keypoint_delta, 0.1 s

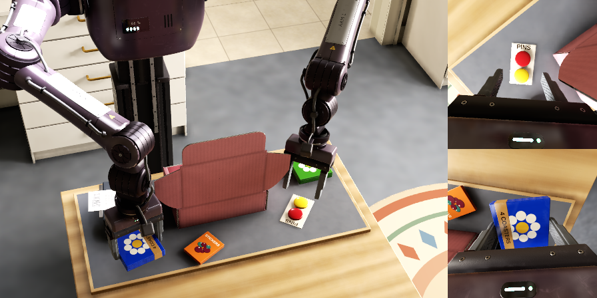R -168 1171 916, 0 100 0, -87 0 -50, 90. L 205 1174 1091, -12 96 -27, -91 0 41, 69. Base. Camera 2151, 1 69 72, 100 -2 0

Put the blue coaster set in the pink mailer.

R475455508478499522523499479 L500499501500501500500501500 B500500500
